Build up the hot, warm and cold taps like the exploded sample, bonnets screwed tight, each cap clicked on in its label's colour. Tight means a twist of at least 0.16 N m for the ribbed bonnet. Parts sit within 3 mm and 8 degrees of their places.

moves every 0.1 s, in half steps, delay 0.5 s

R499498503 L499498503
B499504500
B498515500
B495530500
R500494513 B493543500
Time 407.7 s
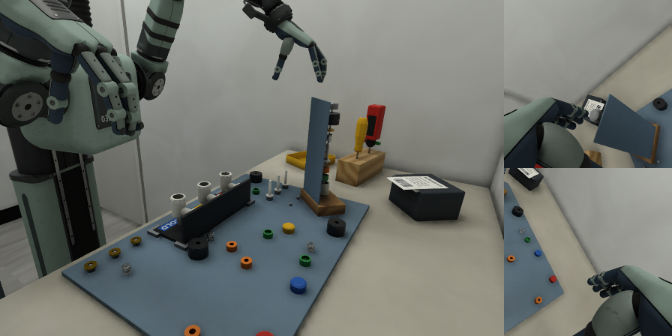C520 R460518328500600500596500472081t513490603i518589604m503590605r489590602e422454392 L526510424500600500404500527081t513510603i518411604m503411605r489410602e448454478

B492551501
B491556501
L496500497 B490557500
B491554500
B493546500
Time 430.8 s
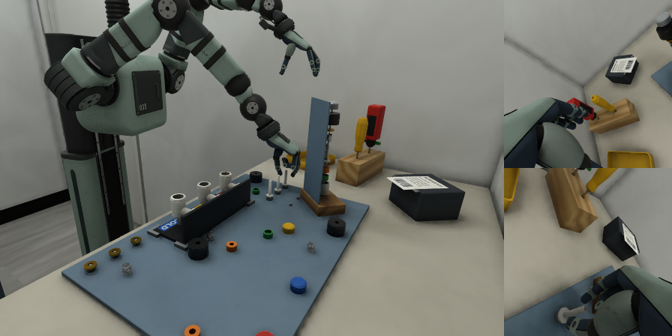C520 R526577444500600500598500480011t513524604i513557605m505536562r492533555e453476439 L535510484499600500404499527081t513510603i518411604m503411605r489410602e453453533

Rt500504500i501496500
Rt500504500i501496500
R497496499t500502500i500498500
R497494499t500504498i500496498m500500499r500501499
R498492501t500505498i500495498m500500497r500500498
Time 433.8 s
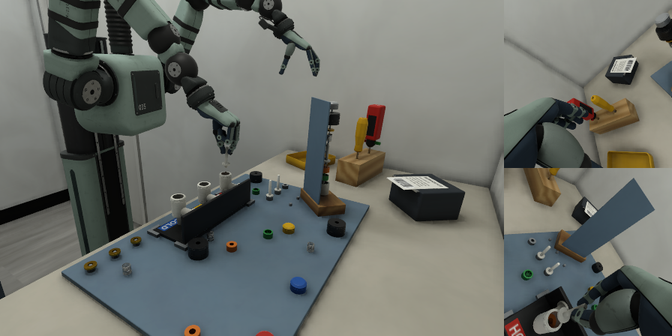C520 R486553418500600501596500471000t513533605i514549606m505537557r492535551e416451422 L535510483499600500404499527081t513510603i518411604m503411605r489410602e454453533

R496524502498500496500
R498518501
R498520501
R498520501
R498514501
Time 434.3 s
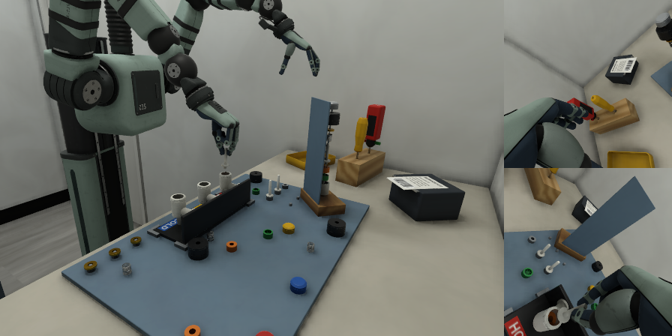C520 R486554418500600500596499471000t513533605i514549606m505537557r492535551e416451422 L535510483500600500404500527081t513510603i518411604m503411605r489410602e454453533

R498506501
R498502501
hold
hold
R498500501t501504499i501495499
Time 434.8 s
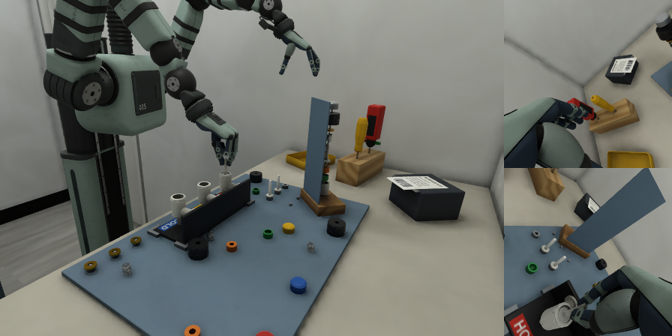C520 R486560418502600499596498471000t513533605i514549606m505537557r492535551e422453421 L535510483500600500404499527081t513510603i518411604m503411605r489410602e454453533

Rt500501500i500498500
Rt500499500i500501500
hold
Ri500501500
R499496503t500499500i500502500
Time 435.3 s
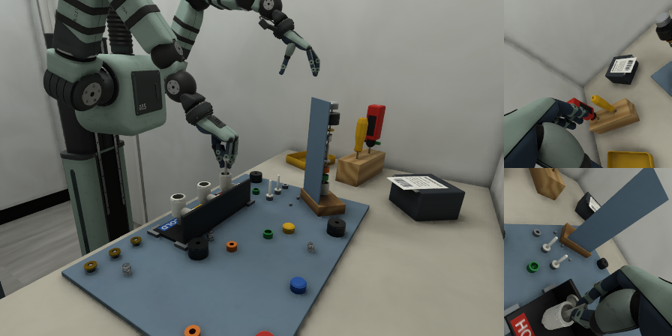C520 R486561417502600499596498471000t513533605i514549606m505537557r492535551e423454421 L535510483500600500404499527081t513510603i518411604m503411605r489410602e454453533

R500478504t500497500i499504500
R506462508t500492500i499506500m500500502r500500501
R534470530500498500500t500489500i499509500r500499503
R564494552500494500500t500488500i500510500r500499504
R575528560501492502500t500490500i500509500m500500502
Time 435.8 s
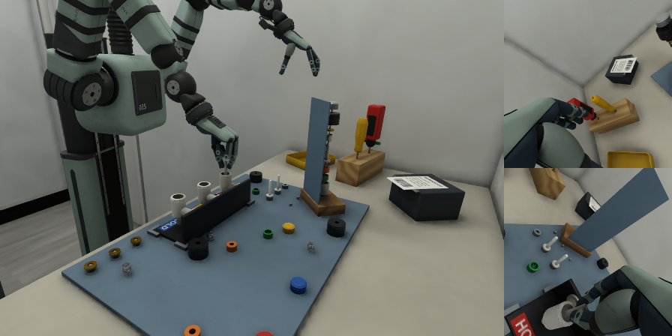C520 R486562417502600499596498471000t513532605i514550606m505537557r492535551e423454421 L535510483499600500404499527081t513510603i518411604m503411605r489410602e454453533

R568554554501494502500i500504500r500500502
R547576538501494502500m500500502
R525588524500492500500m500500502
R509578509
R502558504500498500500
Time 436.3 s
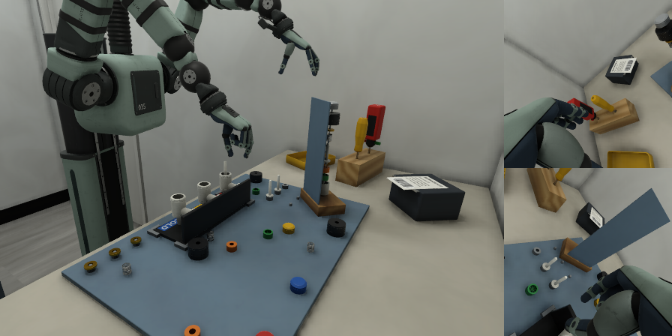C520 R496557425502600499597498474017t513520605i513561606m505537559r492534554e424453427 L535510483500600500404500527081t513510603i518411604m503411605r489410602e454453533

R498530501
R498508501
hold
hold
R498508501t500503500i500496500
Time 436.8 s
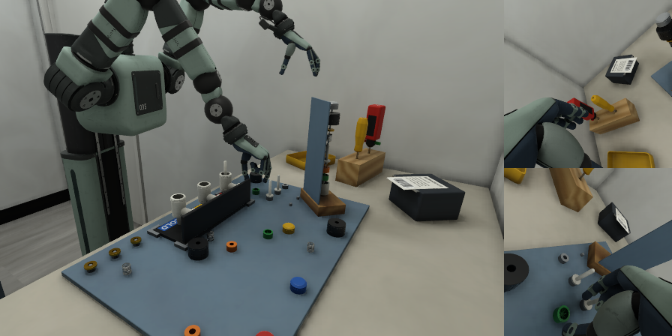C520 R505578433500600500598500479022t513515605i513564606m505536562r492534555e445467431 L535510483500600500404500527081t513510603i518411604m503411605r489410602e453453533

R499518503t500506500i500493500
R499518503t500509500i500493500
R498514501t500506499i500493499
Rt500505499i500494499
Rt500501499i500496499
